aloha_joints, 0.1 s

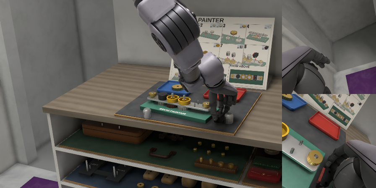R joints -33 39 85 2 -24 58, 269 -562 36, 0 0 -100, 87 -49 0, 44, tips 15 17 125, 23 76 125, 5 76 126, -12 43 56, -28 40 51. L joints 22 23 85 23 -70 -2, 592 425 230, 0 0 -100, -100 0 0, 96, tips 15 12 123, 26 -105 124, 5 -106 125, -16 -106 122, -40 -102 103. Torso joints 623. Base. Camera -985 -478 599, 92 13 -36, 11 -99 -7
[0.383, 0.394, 1.481, 0.405, -1.226, -0.036, 1.00, 0.015, 0.012, 0.123, 0.026, -0.105, 0.124, 0.005, -0.106, 0.125, -0.016, -0.106, 0.122, -0.040, -0.102, 0.103, -0.576, 0.677, 1.482, 0.030, -0.416, 1.005, 0.46, 0.015, 0.017, 0.125, 0.023, 0.076, 0.125, 0.005, 0.076, 0.126, -0.012, 0.043, 0.056, -0.028, 0.040, 0.051, 0.623, 0.000, 0.000, 0.000]

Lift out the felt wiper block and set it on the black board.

[0.384, 0.394, 1.481, 0.405, -1.226, -0.036, 1.00, 0.015, 0.012, 0.123, 0.026, -0.105, 0.124, 0.005, -0.106, 0.125, -0.016, -0.106, 0.122, -0.040, -0.102, 0.103, -0.629, 0.728, 1.565, 0.013, -0.456, 1.082, 0.51, 0.015, 0.015, 0.125, 0.023, 0.079, 0.125, 0.005, 0.080, 0.126, -0.012, 0.042, 0.060, -0.028, 0.039, 0.054, 0.623, 0.000, 0.000, 0.000]
